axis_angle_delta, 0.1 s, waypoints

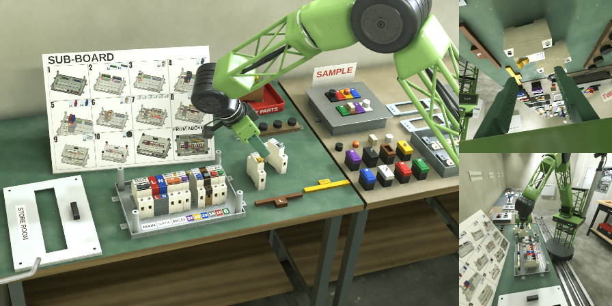R 818 -35 108, -32 -47 -82, 83 -56 1, 56. Base. Camera 176 1213 1165, 40 -68 -61, -84 -54 5

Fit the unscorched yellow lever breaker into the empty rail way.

position: 0.0 0.0 -0.9; rotation: 0.76 -0.22 -0.61 0.3
base: 0.0 0.0 0.0
